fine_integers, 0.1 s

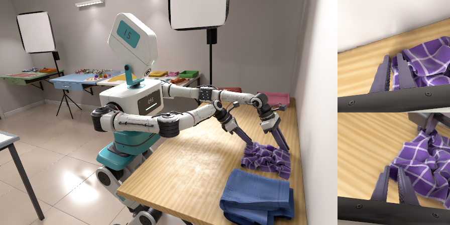R 616 159 798, 63 25 -74, 37 -93 0, 18. L 779 145 798, 52 -8 -85, -15 -99 0, 15. Base. Camera 741 -829 1369, -47 80 -38, 87 48 -8
61613,15857,79803,-27618,-5261,-10714,1831,77920,14457,79764,29755,-2209,8399,1507,0,0,0

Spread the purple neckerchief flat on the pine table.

61753,15713,79310,-27695,-5276,-10614,1431,77932,14603,79272,29804,-2208,8214,1207,-4,-7,-2
